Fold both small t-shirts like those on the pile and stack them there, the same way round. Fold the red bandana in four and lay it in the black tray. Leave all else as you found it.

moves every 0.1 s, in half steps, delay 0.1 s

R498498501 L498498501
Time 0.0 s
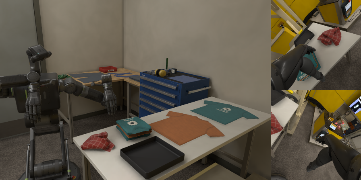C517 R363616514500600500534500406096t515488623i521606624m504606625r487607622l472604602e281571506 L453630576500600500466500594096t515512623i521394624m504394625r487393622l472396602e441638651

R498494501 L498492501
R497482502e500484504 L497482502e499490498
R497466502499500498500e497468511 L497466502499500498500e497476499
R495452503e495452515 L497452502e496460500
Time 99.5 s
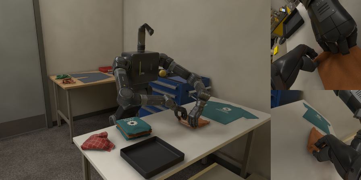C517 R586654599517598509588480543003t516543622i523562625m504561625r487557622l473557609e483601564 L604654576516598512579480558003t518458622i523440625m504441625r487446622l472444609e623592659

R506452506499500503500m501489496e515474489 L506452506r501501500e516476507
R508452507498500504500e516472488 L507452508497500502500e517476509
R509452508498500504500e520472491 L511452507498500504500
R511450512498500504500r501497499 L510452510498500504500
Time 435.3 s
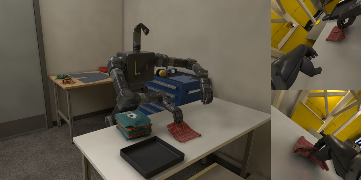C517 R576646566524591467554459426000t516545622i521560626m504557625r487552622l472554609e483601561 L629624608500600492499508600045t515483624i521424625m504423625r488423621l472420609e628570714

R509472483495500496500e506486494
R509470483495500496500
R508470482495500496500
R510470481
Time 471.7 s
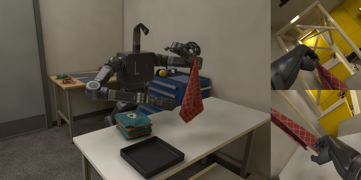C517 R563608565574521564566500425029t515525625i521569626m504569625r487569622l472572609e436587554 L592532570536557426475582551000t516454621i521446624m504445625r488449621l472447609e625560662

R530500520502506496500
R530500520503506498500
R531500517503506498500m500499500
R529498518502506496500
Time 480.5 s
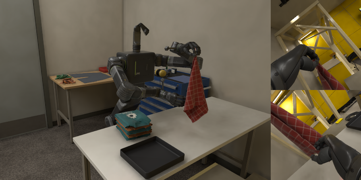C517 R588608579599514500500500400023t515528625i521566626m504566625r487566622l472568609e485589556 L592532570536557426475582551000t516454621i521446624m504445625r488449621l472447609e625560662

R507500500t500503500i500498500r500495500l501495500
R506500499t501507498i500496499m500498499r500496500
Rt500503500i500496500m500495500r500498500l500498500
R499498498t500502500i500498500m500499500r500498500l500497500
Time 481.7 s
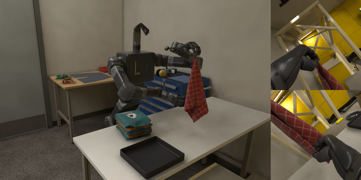C517 R590609579599514500500500400004t516539623i521557625m504559625r487555622l472558609e486589556 L592532570536557426475582551000t516454621i521446624m504445625r488449621l472447609e625560662

Rm500496499
Ri500494498
Ri500493498r500499500l500499500
Rm500499500
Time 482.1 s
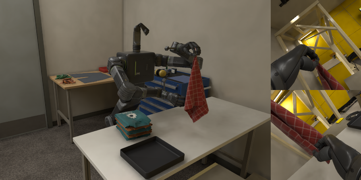C517 R590609579599514500500500400000t516543622i520556624m504555624r487553622l472555609e486589556 L592532570536557426475582551000t516454621i521446624m504445625r488449621l472447609e625560662

Rt501509497r500499500l500499500
Ri500492498m500499500r500499500l500499500
hold
Rt501510496i499491497m500498499r500499500l500499500
Rr500498500l500498500
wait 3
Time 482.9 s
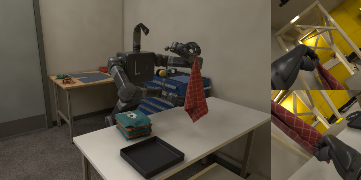C517 R590609579599514500500500400000t515544622i521555625m504554624r487550622l472552609e486589556 L592532570536557426475582551000t516454621i521446624m504445625r488449621l472447609e625560662

R493496495499494498500 L501498502
R486494487499486498500 L504498502503498501500
R481492479500482500500 L505498504
R479490480500480500500 L505496504503498501500
R477490481500480500500e453468479 L506498506503496501500
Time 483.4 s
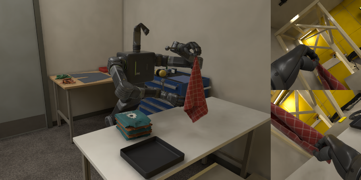C517 R588608576599514509509500400000t515544622i521555625m504554624r487550622l472552609e478585552 L594532570536558427474581552000t516454621i521446624m504445625r488449621l472447609e625560663

R477490481500480500500 L508498507504496502500
R479488480500478500500 L508500507
R478488478500476500500 L510500506501496502500
R480486477500476500500 L510502506503496501500
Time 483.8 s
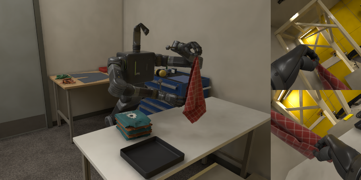C517 R584606573596514523524500403000t515544622i521555625m504554624r487550622l472552609e467579548 L596533571537560429472580553000t516454621i521446624m504445625r488449621l472447609e626559664

R480486477500476500500 L508500507504496502500
R480488477500474500500 L509500508504496502500
R477490476500474500500 L511500507504496502500
R477490476500472500500 L511502507504496502500
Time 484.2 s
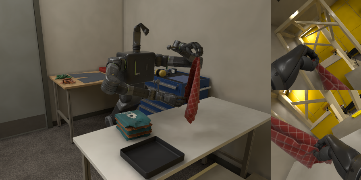C517 R580604568591514540540500408000t515545622i521555625m504554624r487550622l472552609e457575547 L598533572538562432469578554000t516454621i521446624m504445625r488449621l472447609e626559665

R477490476500472500500 L511504507502496503500
R480490477500472500500 L511506507502496503500
R481488479500472500500 L511504507503496501500
R486488483500474500500 L511504507503496501500
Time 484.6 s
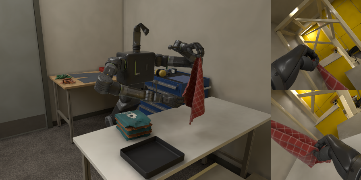C517 R576603565583514554555500416000t515545622i521555625m504554624r487550622l472552609e449577548 L600534573538564434466577555000t516454621i521446624m504445625r488449621l472447609e626560665

R486492483500478500500 L508504507503496501500
R486494483500482500500 L508504507
R484492479500480500500 L508504507503498501500
R483482478499474498500 L511506507504496502500
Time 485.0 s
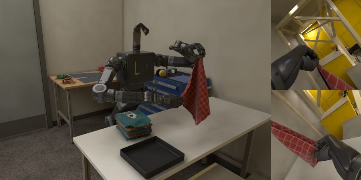C517 R572602561572514568568501427000t515545621i521555625m504554624r487550622l472552609e444598557 L603536574540566436464575555000t516454621i521446624m504445624r488449621l472447609e627560667

R481480479496478500500 L514508508504496502500
R481476479489488504500 L516510507504496502500
R480474481480500509500 L514510508504496502500
R479474484475506512500 L513510511504494502500
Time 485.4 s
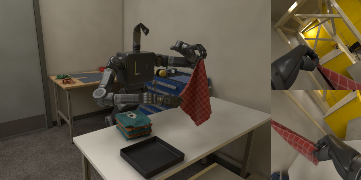C517 R568598556564519575576499435000t515546621i521555625m504554624r487550622l472552609e444598557 L606538576540568439462573556000t516454621i521446624m504445624r488449621l472447609e627561668

R480474486471512514500 L513512511504494502500
R482474485471514514500e474434478 L514512508504496502500e504500511
R485472486471514514500 L514514508504496502500e505502513
R486472487471514514500 L515514510502496503500e502502511
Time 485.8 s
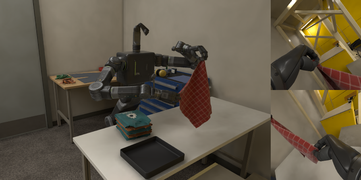C517 R565595552566538564571493430000t515546621i521555625m504554624r487550622l472552609e438585552 L609541577541571442458571557000t516454621i521446624m504445624r488449621l472447609e628561670

R486470487471514514500 L515516510504494502500
R489470488471514514500 L515514510504494502500
R491474489471514514500 L514516508504496502500
R492470491471514514500 L514516508504496502500
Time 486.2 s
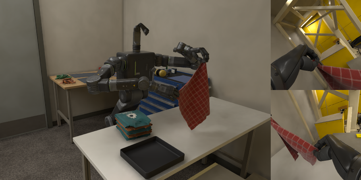C517 R563590549567556548566486426000t515546621i521555625m504554624r487550622l472552609e436576551 L612545579541573445455569557000t516454621i521446624m504445624r488449621l472447609e628562672

R492470491471514514500 L514518508504496502500
R495470491471514514500 L514520508504494502500
R497472495471514514500 L514518508504496502500
R500472496473514513500 L514518508504496502500
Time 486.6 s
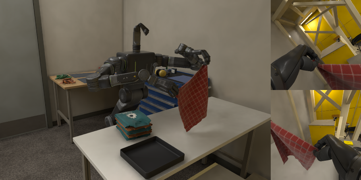C517 R561585546565570529560477423000t515546621i521555625m504554624r487550622l472552609e438573549 L615549580542575448452566557000t516454621i521446624m504445624r488449621l472447609e629564674

R500472496473512513500 L514520508504496502500
R500474496473512513500 L514520508504496502500
R501476497473512513500 L513520506504496502500
R502476499475514512500 L511520507502496503500
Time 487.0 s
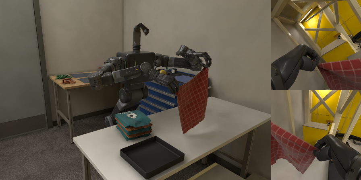C517 R561581543560580510556468423000t515546621i521555625m504554624r487550622l472552609e443570548 L618553581542577452449564558000t516454621i521446624m504445624r488449621l472447609e629566676

R502476499475512512500 L511520507502496503500
R504476500476512511500e530476492 L512520509504496502500
R505478501476512511500 L511520507503496501500
R507478500476512511500 L511520507503496501500
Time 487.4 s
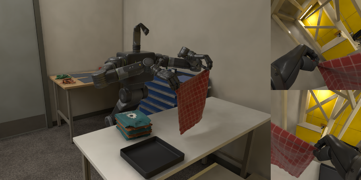C517 R562576542553584491552459425000t515546621i521555625m504554624r487550622l472552609e449565546 L620558582541579454446562558000t516454621i521446624m504445624r488449621l472447609e629568678

R508480502476510511500 L510520506504496502500
R508480502478510510500 L510520506
R508482502479510512500 L508520507503496501500e502502511
R508482502480510509500 L508518507503496501500
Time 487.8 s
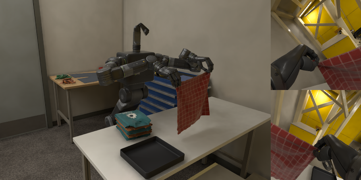C517 R563573542545585474550451428000t515546621i521555625m504554624r487550622l472552609e457562546 L623562583541580457444560558000t516454621i521446624m504445624r488449621l472447609e629569680

R509482504480510509500 L508516507
R507484505482510508500 L507518505502498503500
R509484504484508509500 L507518505
R509488504484508509500 L507516505501496502500
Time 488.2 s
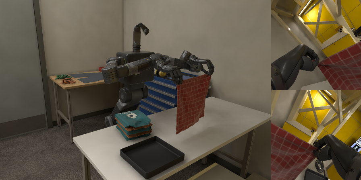C517 R565570541538583460548445432000t515546621i521555625m504554624r487550622l472552609e464559546 L625566584541581459442558557000t516454621i521446624m504445624r488449621l472447609e630570682

R506490503489506504500 L505510504
hold
L498498501502500499500
R496498500500500500500
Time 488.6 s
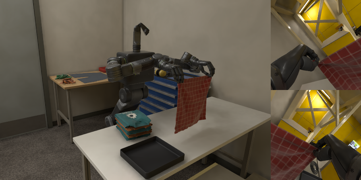C517 R566568542534582454548442434000t515546621i521555625m504554624r487550622l472552609e467558546 L626568585541582460441558557000t516454621i521446624m504445624r488449621l472447609e630571682

hold
hold
hold
L496496500
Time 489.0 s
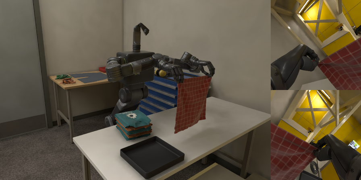C517 R566568541534582454548443434000t515546621i521555625m504554624r487550622l472552609e467558546 L626568585542582460441557557000t516454621i521446624m504445624r488449621l472447609e630571682

hold
hold
hold
hold
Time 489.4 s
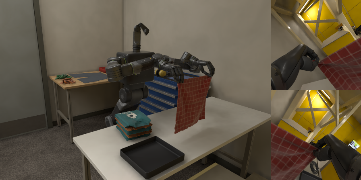C517 R566568541534582454548443434000t515546621i521555625m504554624r487550622l472552609e467558546 L626568585542582460441557557000t516454621i521446624m504445624r488449621l472447609e630571682

hold
hold
hold
hold
R504500491501500502500 L504500491501502502500
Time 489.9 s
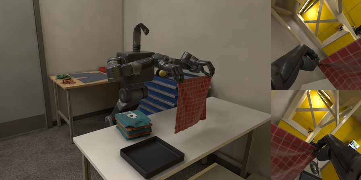C517 R566568541534582454548443434000t515546621i521555625m504554624r487550622l472552609e467558546 L626568585542582460441557557000t516454621i521446624m504445624r488449621l472447609e630571682

R512502481 L512504481502502503500
R517504474504500502500 L517506474502504503500
R517508474504500502500e507496500 L517508474504504502500
R516510475504500502500 L515510478504504502500
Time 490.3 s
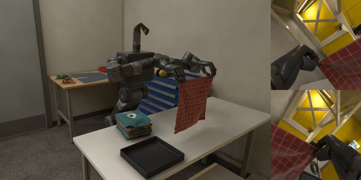C517 R569569538532583455549444433000t515546621i521556625m504554624r487550622l472552609e469558546 L628569581539583461441555559000t516454621i521446624m504445624r488449621l472447609e629571680

R513510479504500502500 L512512481504504502500
R511510482504500502500 L512512484502504503500
R509516488505500504500 L510516485503504505500e500498500
R507520492506500503500 L506520490505504504500
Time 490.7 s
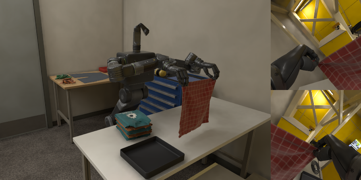C517 R572572533531585457550447431000t515546621i521556626m504554624r487550622l472552609e470558546 L631573577536585462442552562000t516454621i521446624m504445624r488449621l472447609e629572679

R502522496506500503500 L504520495505504504500
R497526499506500503500 L500528500505504504500
R493530504506500506500 L496530505506502506500
R489530509506500506500 L492530509506500506500
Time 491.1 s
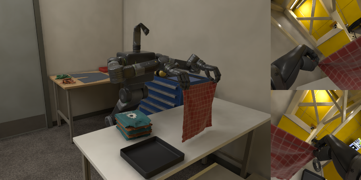C517 R573578533528588461551452429000t515546621i521556626m504554624r487550622l472552609e471560546 L632578576532588464442548565000t516454621i521446624m504445624r488449621l472447609e629573680

R487526514506500503500 L489526513505500504500
R482520522505500501500 L484522521505500504500
R479516528504500502500 L480516525504500502500
R475514533504500502500 L477514532504500502500
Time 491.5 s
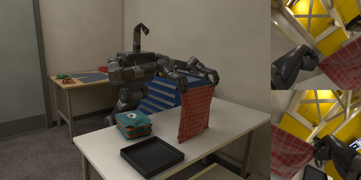C517 R570583536526590465553456427000t515546621i521556626m504554624r487550622l472552609e469563546 L630584579529590467440544567000t516454621i521446624m504445624r488449621l472447609e629575682

R473514534505500504500e490500499 L474514536504500502500
R475516533505500504500e493498500 L474516536505500504500
R476518530505500504500 L477516532505500504500
R477522529505500504500 L477522529505500504500
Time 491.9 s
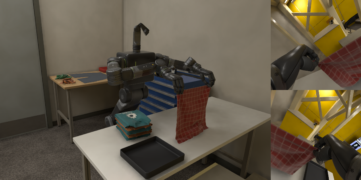C517 R566586542524591467554459426000t515546621i521556626m504554624r487550622l472552609e467563546 L625587585527591469439541568000t516454621i521446624m504445624r488449621l472447609e629576687

R479524528506500503500 L476524527506500506500
R479526528507500505500 L479524528507500505500
R478526526507500505500 L481524527507500505500
R480526525505500504500 L478528526505500504500
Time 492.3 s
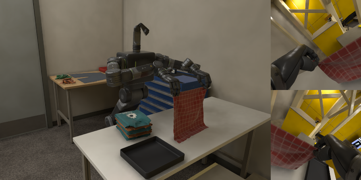C517 R562592548521593471555464424000t515546621i521556626m504554624r487550622l472552609e466566546 L621592591524593473438536569000t516454621i521446624m504445624r488449621l472447609e629577690

R480528525505500504500 L478528526505500504500
R480528525505500504500 L480528525506500506500e501500518
R478530526507500505500 L480528525507500505500
R480528525507500505500 L480528525506500503500
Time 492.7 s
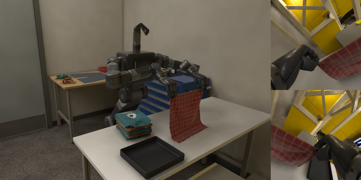C517 R558598553518595474556468423000t515546621i521556626m504554624r487550622l472552609e465569546 L618598596521595477437531571000t516454621i521446624m504445624r488449621l472447609e629578693

R482528524507500505500e496508500 L480528525505500504500
R482528524505500504500e495504499 L480528525506500506500
R480528525505500504500e496510500 L480528525506500506500
R480528525505500504500 L482530524506500506500
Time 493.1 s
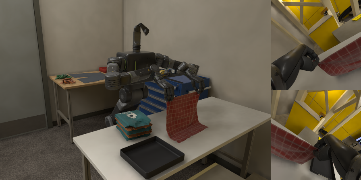C517 R554604558516596478557473422000t515546621i521556626m504554624r487550622l472552609e465571546 L614604601518596480436526572000t516454621i521446624m504445624r488449621l472447609e629580696

R482528524507500505500 L482530524505500504500
R482528522506500503500 L482528524505500504500
R482530522506500503500 L482528522506500503500
R482530522505500504500 L482528522507500505500
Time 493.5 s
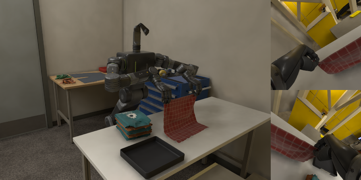C517 R551610563513598483557478421000t515546621i521556626m504554624r487550622l472552609e464574547 L611611606514598484435522572000t516454621i521446624m504445624r488449621l472447609e628581699

R482528522506500506500 L484528521
R484528521505500504500 L484528521505500504500
R484528521506500503500 L484528521505500504500
R485528518506500503500 L484526521506500506500
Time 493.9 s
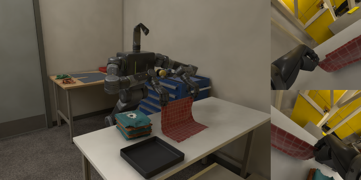C517 R548616567510599486558483420000t515546621i521556626m504554624r487550622l472552609e463578548 L608617610512598487434517573000t516454621i521446624m504445624r488449621l472447609e627583702

R487526517505500504500e498508501 L485526518505500504500
R487526517505500504500 L487526517505500504500
R487526517505500504500 L487526514505500504500
R486524515505500504500 L487524514505500504500
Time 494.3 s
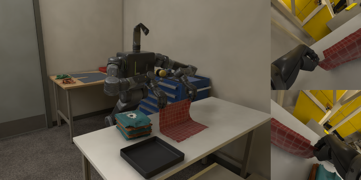C517 R546621570508599489558487420000t515546621i521556626m504554624r487550622l472552609e463579548 L605622613509599490434513574000t516454621i521446624m504445624r488449621l472447609e627584704

R487522514504500502500 L487524514504500502500
R489522513504500502500 L487522514504500502500
R489524513504500502500 L489522513504500502500
R491522512504500502500 L491520512504500502500
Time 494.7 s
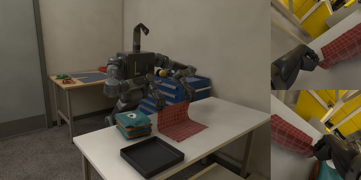C517 R543627573505600492558491419000t515546621i521556626m504554624r487550622l472552609e462583549 L603628617506600493433509574000t516454621i521446624m504445624r488449621l472447609e626586705

R491520512504500502500 L491520512504500502500
R492518509504500502500 L491518512504500502500
R492516509504500502500 L492516509502500503500
L496508505
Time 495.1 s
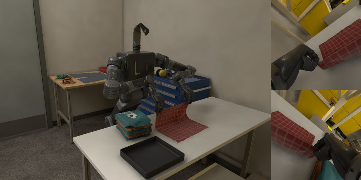C517 R542631575503600495559494419000t515546621i521556626m504554624r487550622l472552609e462585550 L601632619504600496433506574000t516454621i521446624m504445624r488449621l472447609e625587707

hold
hold
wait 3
R499500498 L497500499
hold
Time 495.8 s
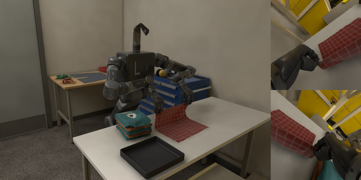C517 R541632576503600496559495419000t515546621i521556626m504554624r487550622l472552609e462585550 L601633619503600496433505574000t516454621i521446624m504445624r488449621l472447609e625587707

hold
R497498499
hold
hold
hold
